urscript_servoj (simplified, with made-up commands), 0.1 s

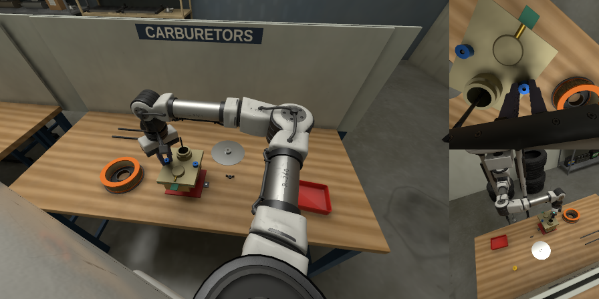R joints -1 96 -89 105 -84 89 -140, 528 401 139, -1 1 -100, -92 40 1, 17. Torso joints 648. Base. Head 26 47. Camera 242 35 640, 61 30 -73, 44 -90 0
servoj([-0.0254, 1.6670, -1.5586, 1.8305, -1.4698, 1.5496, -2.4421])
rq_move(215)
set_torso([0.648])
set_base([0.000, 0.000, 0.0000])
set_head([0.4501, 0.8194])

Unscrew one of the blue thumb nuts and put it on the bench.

servoj([-0.0220, 1.6615, -1.5562, 1.8378, -1.4814, 1.5518, -2.6555])
rq_move(191)
set_head([0.4526, 0.8191])
